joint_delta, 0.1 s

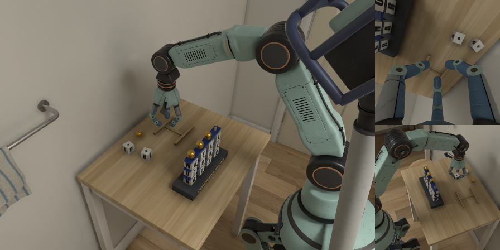R joints 3 18 88 0 61 5, 511 -28 149, 3 0 -100, 99 -14 3, 37, tips 0 -26 146, 23 13 146, -23 13 146. Torso joints 152. Base. Camera 100 727 880, 30 -69 -66, -91 -42 3

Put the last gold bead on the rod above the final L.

R503576429501484491500t500500500i500500500m500500500
